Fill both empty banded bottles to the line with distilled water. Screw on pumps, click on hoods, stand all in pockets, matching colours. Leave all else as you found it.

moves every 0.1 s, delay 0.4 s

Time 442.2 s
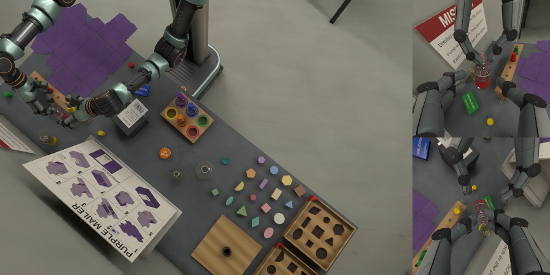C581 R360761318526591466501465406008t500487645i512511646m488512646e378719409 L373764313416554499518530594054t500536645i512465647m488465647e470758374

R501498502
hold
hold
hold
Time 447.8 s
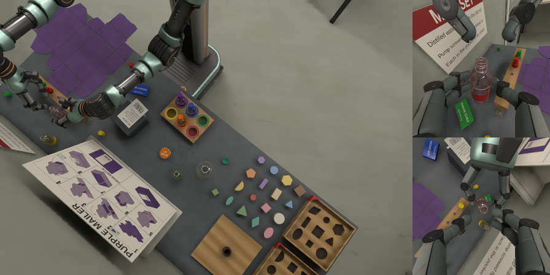C581 R355751325526592469514465407034t500474645i512525646m488525646e376720411 L364770315414551501517525595030t500523644i512475646m488476646e464755374

R484532522499454514500
R484532522500453514500
R484532521501453513500
R483532520501452512500
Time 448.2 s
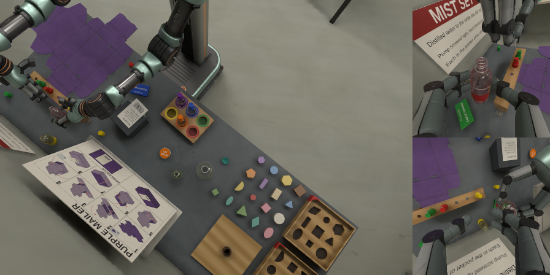C581 R348762334522596482570472434034t500474645i512525646m488525646e373722413 L364771314414551501517525595030t500523644i512475646m488476646e464755374

R483531519501454512500
R484529518501456511500
R488522514501465508500 Lm500524491
R492515510501476506500
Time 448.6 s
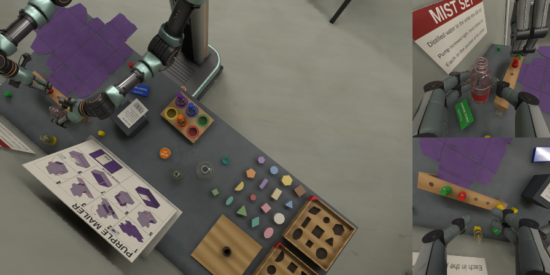C581 R340776342512599494599487492034t500474645i512525646m488525646e373726415 L364770315414551501517525595030t500523644i512475646m488476646e464755374

R496508506501486504500
hold
hold
hold
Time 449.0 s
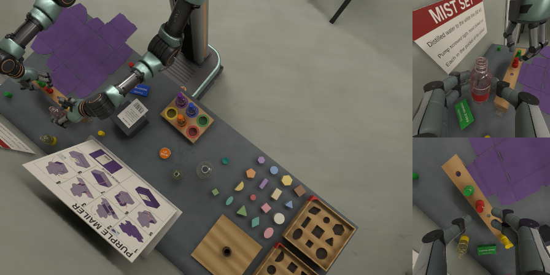C581 R334786347502600499592498539034t500474645i512525646m488525646e373730417 L364771315414551501517525595030t500523644i512475646m488476646e464755374

hold
hold
hold
hold
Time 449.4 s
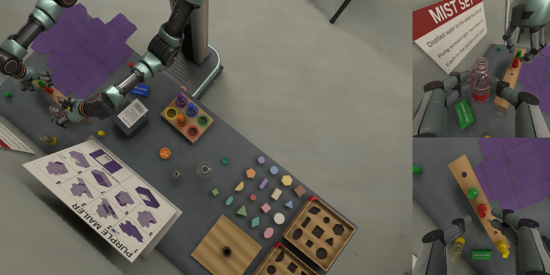C581 R334787348500600500589500546034t500474645i512525646m488525646e374731417 L364771315414551501517525595030t500523644i512475646m488476646e464755374

hold
hold
hold
hold
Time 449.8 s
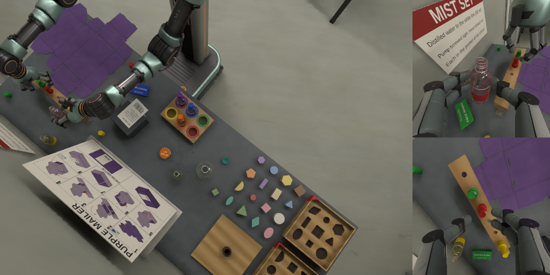C581 R334787348500600500589500546034t500474645i512525646m488525646e374731417 L364770315414551501517525595030t500523644i512475646m488476646e464755374

hold
hold
hold
hold
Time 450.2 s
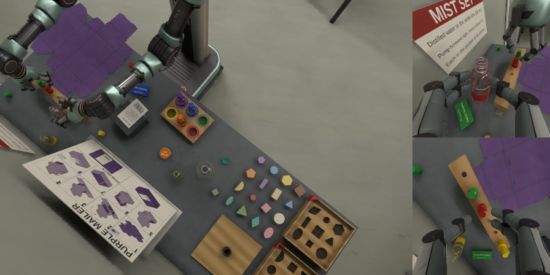C581 R334787348500600500589500546034t500474645i512525646m488525646e374731417 L364770315414551501517525595030t500523644i512475646m488476646e464755374

R500505502
R500512501
R500521501
R500526501t500503500i500496500m500497500
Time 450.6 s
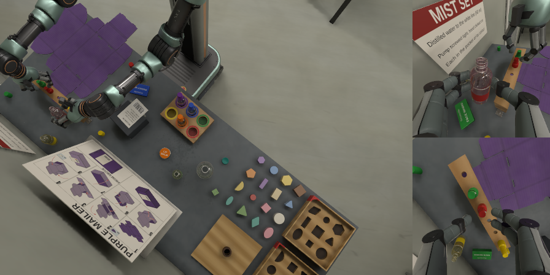C581 R334787348500600500589500546034t500474645i512525646m488525646e374731417 L364770315414551501517525595030t500523644i512475646m488476646e464755374

R501523502t500504500m500496500
R501514501t500504500i500495500
R502505501t500504500i500495500m500496500
R502501502t500504500i500495500m500496500
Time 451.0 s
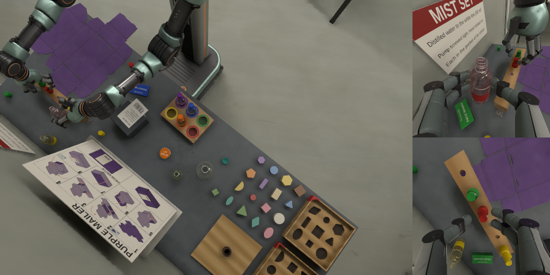C581 R333794348500600500589500546034t500474645i512525646m488525646e373730417 L364770315414551501517525595030t500523644i512475646m488476646e464755374

Rt500504500i500495500m500496500
Rt500504500i500495500m500496500
Rt500504500i500495500m500496500 Lm500525490
Rt500499500i500501500m500499500
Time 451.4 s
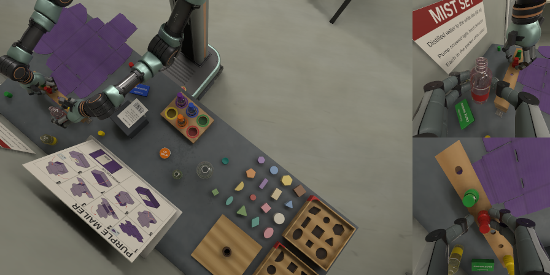C581 R333800347500600500589500546022t500480645i512519646m488520646e372728416 L364770315414551501517525595030t500523644i512475646m488476646e464755374

Rt500510496i500492497m500492497
Rt500522489i500483492m500484493
Rt500530484i500476489m500477490
Rt500527485
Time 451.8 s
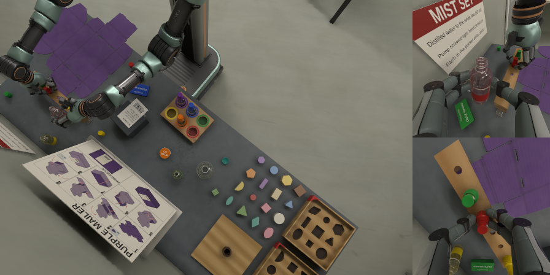C581 R333800347500600500589500546017t500483646i512516647m488517647e372728416 L364770315414551501517525595030t500523644i512475646m488476646e464755374

Rm500477490
L501499501
R501494503 L502502501
R501488502 L503506500499500499500
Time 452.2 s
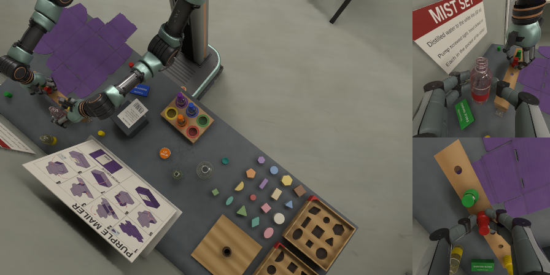C581 R333800347500600500589500546012t500486644i512514646m488516646e372728416 L364771315414551501517525595030t500523644i512475646m488476646e464755374

R501480502 L502505499497500498500
R502471502 L501501498496500498500
R502464502 L500494498496500499500
R501457502 L499490499
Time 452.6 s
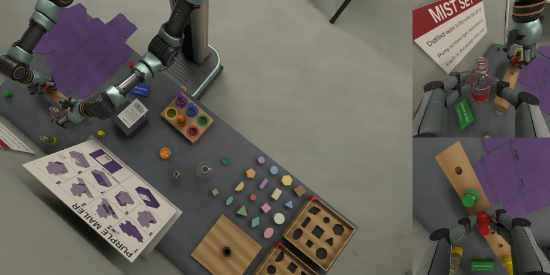C581 R333799347500600500589500546012t500486644i512514646m488516646e372728417 L364771314414552501517525595030t500523644i512475646m488476646e464755374

R502455501500502499500 L499491501
R503455498499504498500
R507463495498509496500 L501499501
R510469491496513494500
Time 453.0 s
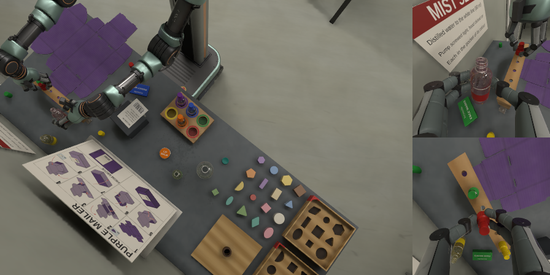C581 R333784347500600500589500546012t500486644i512514646m488516646e374730417 L364771313415553499517530594030t500523644i512475646m488476646e464755374

R512474490496516493500
R511474489496517493500
R512474489496517493500m500476489
R512474489496517493500
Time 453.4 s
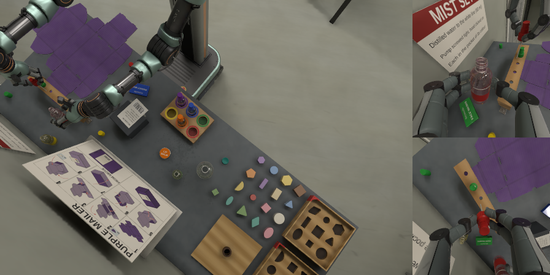C581 R336769345505600496593497535012t500486644i512514646m488516646e373726415 L364770313416553499517529594030t500523644i512475646m488476646e463755374

R512474489496517492500
R512474488496516492500
R512474488496517492500
R512475488496517493500
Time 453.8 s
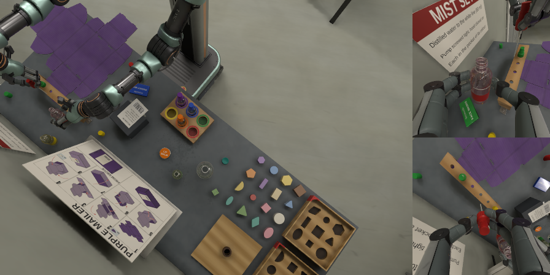C581 R341759340513599489599488512012t500486644i512514646m488516646e372722413 L364770313416553499517529594030t500523644i512475646m488476646e463755374

R513475488496517492500
R514475487495516492500
R514477488496515492500
R513480489497514493500
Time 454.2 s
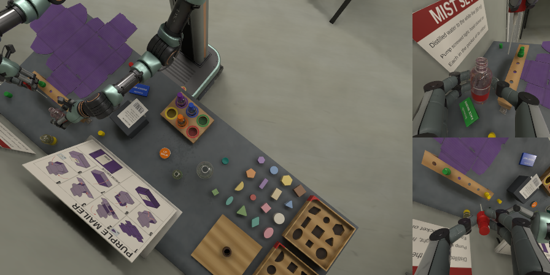C581 R345749334520596480597478490012t500486644i512514646m488516646e371718412 L364770313416553499517529594030t500523644i512475646m488476646e463755374

R510484492497511494500
R507489495498507496500
R504495499499503498500
R502497500
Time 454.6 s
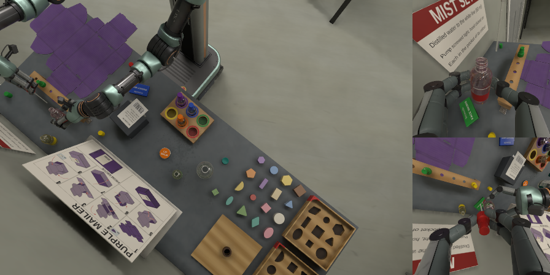C581 R351739328524592470590467471012t500486644i512514646m488516646e372716411 L364770313416553499517529594030t500523644i512475646m488476646e463755374

hold
hold
hold
hold
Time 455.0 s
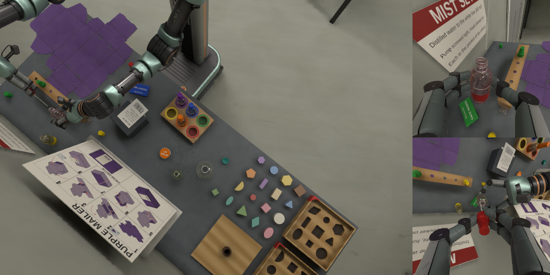C581 R352737326526591467586463465012t500486644i512514646m488516646e373716410 L364770313416553499517529594030t500523644i512475646m488476646e463755374

hold
hold
hold
hold
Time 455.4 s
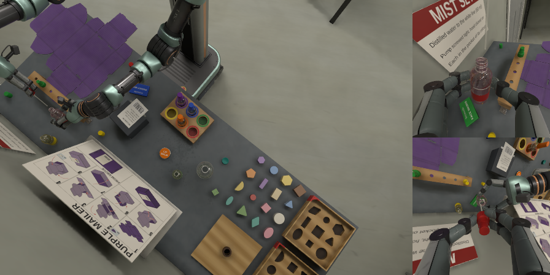C581 R352737326526591467586463465012t500486644i512514646m488516646e373715410 L364770313416553499517529594030t500523644i512475646m488476646e463755374

hold
hold
hold
hold
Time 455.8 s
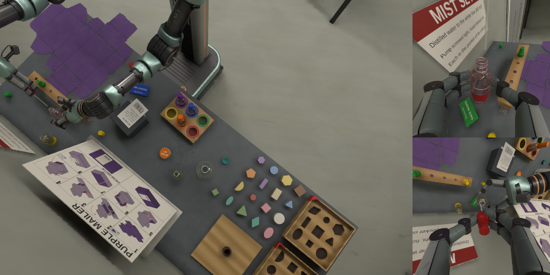C581 R352737326526591467586463465012t500486644i512514646m488516646e373716410 L364770313416553499517529594030t500523644i512475646m488476646e463755374

hold
hold
hold
hold
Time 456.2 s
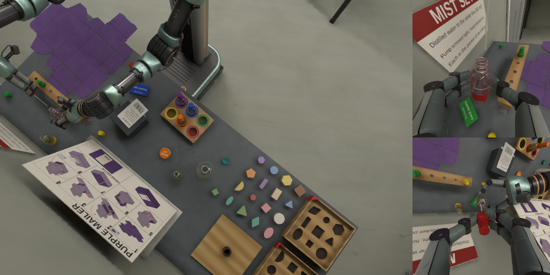C581 R352737326526591467586463465012t500486644i512514646m488516646e373716410 L364770313416553499517529594030t500523644i512475646m488476646e463755374

Rt500525486m500475488
hold
hold
hold
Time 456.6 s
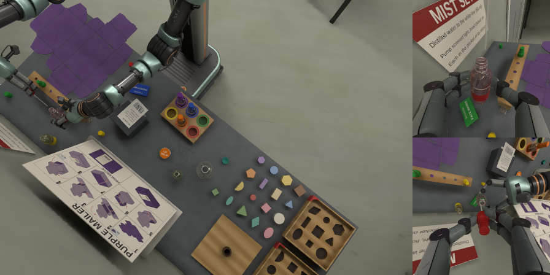C581 R352737326526591467586463465012t500486644i512514646m488516646e373716410 L364770313416553499517529594030t500523644i512475646m488476646e463755374

hold
hold
hold
hold
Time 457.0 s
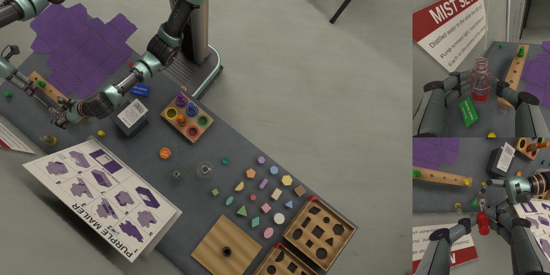C581 R352737326526591467586463465012t500486644i512514646m488516646e373716410 L364770313416553499517529594030t500523644i512475646m488476646e463755374

hold
hold
hold
hold
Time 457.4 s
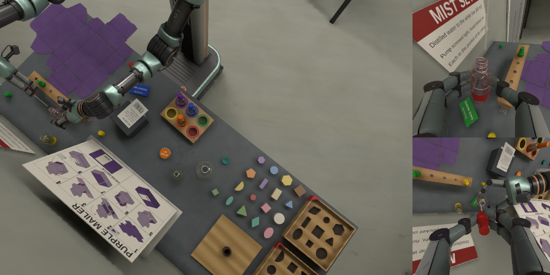C581 R352737326526591467586463465012t500486644i512514646m488516646e373716410 L364770313416553499517529594030t500523644i512475646m488476646e463755374

hold
hold
hold
hold
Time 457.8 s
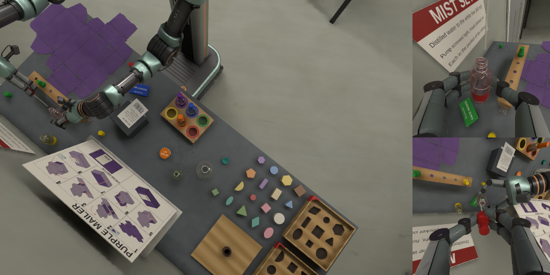C581 R352737326526591467586463465012t500486644i512514646m488516646e373716410 L364770313416553499517529594030t500523644i512475646m488476646e463755374

Li500522493m500526489
R502499501500500501500
R505500499501501502500
R509501497501501504500
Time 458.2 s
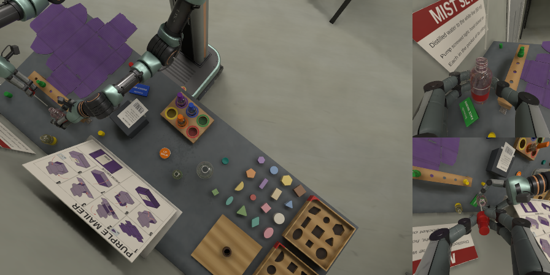C581 R352737326526591467586463465012t500486644i512514646m488516646e373716410 L364770313416553499517529594030t500523644i512475646m488476646e463755374

R510502496502501505500
R509503496
R506505497501500502500
R503509498
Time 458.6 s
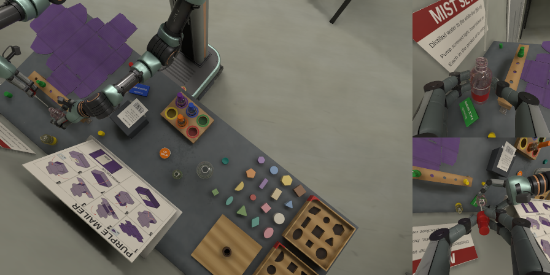C581 R354737325523592467587465464012t500486644i512514646m488516646e375716409 L364770313416554499517529594030t500523644i512475646m488476646e463755374

R502513498
R503516497
R504521496
R504524495
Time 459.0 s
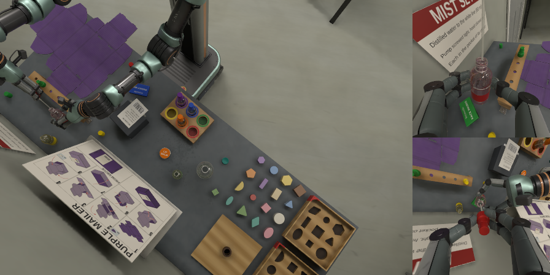C581 R356740323520593469588469464012t500486644i512514646m488516646e377716408 L364770313415553499517529594030t500523644i512475646m488476646e463755374

R504524495
R504519496 Lt500471486i500524491m500524491
R504516497
R503511498
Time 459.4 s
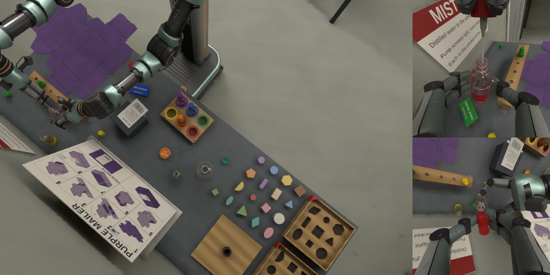C581 R357747321520593469588469464012t500486644i512514646m488516646e378717408 L364770313416554499517529594030t500523644i512475646m488476646e463755374

R502508499
R502505500499499501500t500525487m500474487
R501503500499496502500
R501502501497489504500
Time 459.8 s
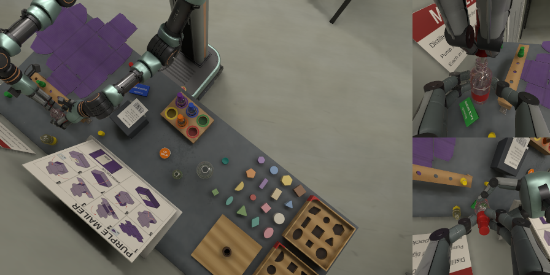C581 R359756319520593469588469464012t500486644i512514646m488516646e379718409 L364770313416553499517529594030t500523644i512475646m488476646e463755374

R501501501495478507500
R501502501494469510500
R500501500493464512500
R501501500492462513500
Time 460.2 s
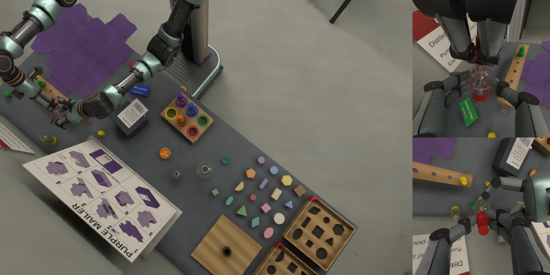C581 R359757318519593468591471470012t500485644i512513646m488516645e380718408 L364770313416554499517529594030t500523644i512475646m488476646e463755374

R501501501491462513500
R501500501492463513500i500480491
R501500501492464513500
R501500501493467511500
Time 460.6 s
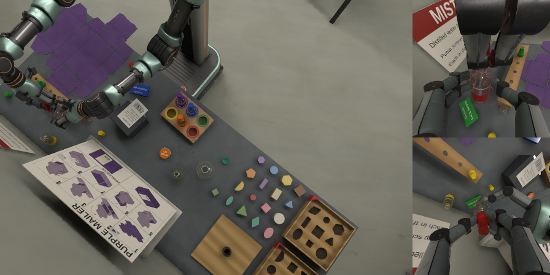C581 R359759317520593469597485519012t500485644i512513645m488516645e379717408 L364770313416553499517529594030t500523644i512475646m488476646e463755374

R501500501494473509500
R501499502496481507500
R502499502498489504500i500478490m500477488
R501500502
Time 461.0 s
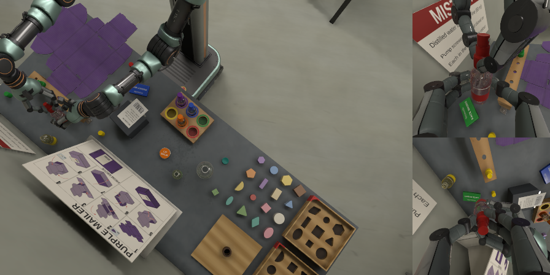C581 R359759317520593469577505564012t500485644i512513646m488515645e379717408 L364770313415553498517530594030t500523645i512476646m488477646e463755374

hold
hold
hold
hold
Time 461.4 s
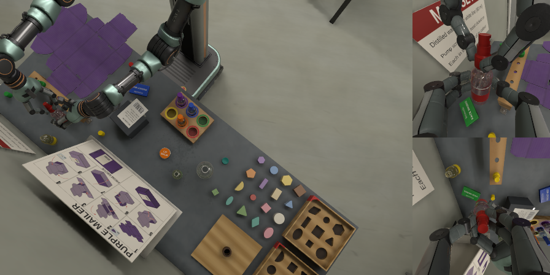C581 R359759317520593469564512576012t500485644i512515646m488513645e379716408 L364770313415553498517530594030t500524645i512476646m488477645e463755375

hold
R501499503502513496500i500477489m500479489
R501500503505528491500
R501500503508541487500
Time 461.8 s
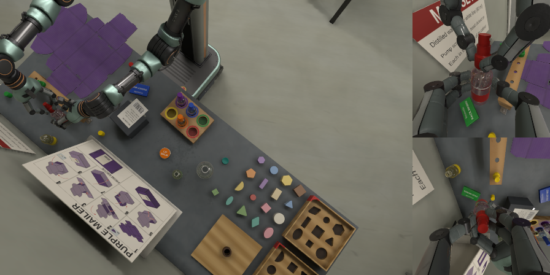C581 R359759317520593469564512576012t500485644i512515646m488513645e379716408 L364770313415553498517530594030t500524645i512476646m488477645e463755375

R500500503510548484500
R500500503511551482500
R500500503511553482500
R501500503511553483500
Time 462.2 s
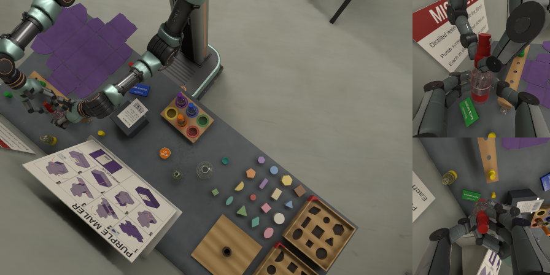C581 R359759317520593469586499551012t500485644i512514646m488514645e379717408 L364770313416553499517530594030t500524645i512476646m488477646e463755374

R501500503511554482500
R501500503511554482500
R501500503511553482500
R502500503511553482500
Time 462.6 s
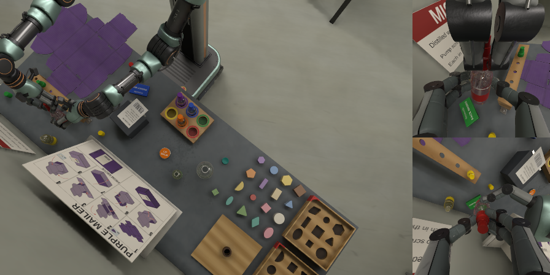C581 R359760317520593469594473479012t500485644i512514646m488514645e379717408 L364770313416554499518530594030t500524645i512476646m488477646e463755374

R502499503511552483500
R502499502511553483500
R502499502511553482500
R502499502511554482500
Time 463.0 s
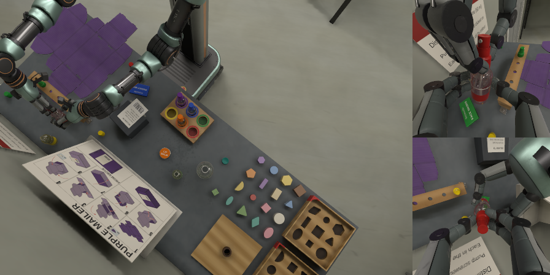C581 R359760317520593468544463418012t500485644i512515646m488514645e379718408 L364770313416553499518530594030t500523645i512476646m488477646e463755374

R501499502511552482500
R501498502512554482500t500521490i500481492m500483493
R501498502511553482500t500519491i500482492m500485493
R501498501511553482500t500519492i500483493m500485494
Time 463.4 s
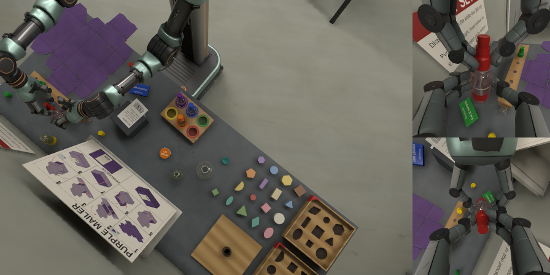C581 R360760318520593468468475408012t500485644i512515646m488514645e380719409 L364770313416553499517529594030t500523645i512476646m488477646e463755374

R501499501511552482500t500518492
R501498501511553482500m500486494
R501499501511553482500
R501499501511553482500
